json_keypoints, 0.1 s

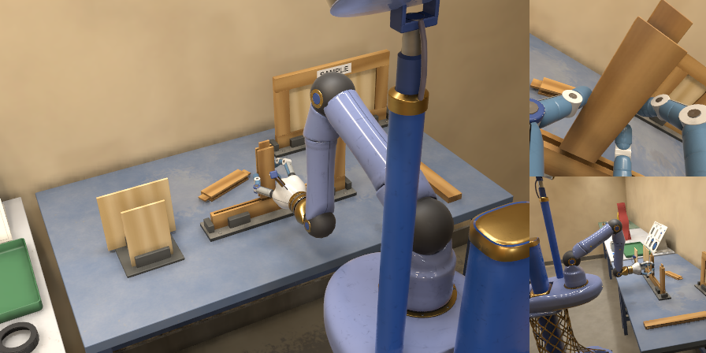R 599 81 134, 100 4 0, 4 -100 4, 41, tips 0 -37 146, 18 18 143, -16 17 143. Base. Camera -772 689 1106, 77 -33 -55, -42 -90 -5
{"arm": {"points": [479.2, 76.0, 134.1, 597.7, 111.7, 133.4, 600.4, 50.7, 135.6], "thumb": [0.0, -37.3, 146.2], "index": [17.8, 17.8, 143.2], "middle": [-16.0, 16.8, 142.7]}, "base": [0.0, 0.0, 0.000]}

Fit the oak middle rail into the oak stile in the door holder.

{"arm": {"points": [479.3, 76.1, 128.0, 598.2, 104.5, 127.5, 600.2, 58.1, 129.1], "thumb": [0.0, -21.8, 142.0], "index": [16.8, 6.8, 141.2], "middle": [-15.0, 8.0, 141.1]}, "base": [0.1, 0.0, 0.000]}
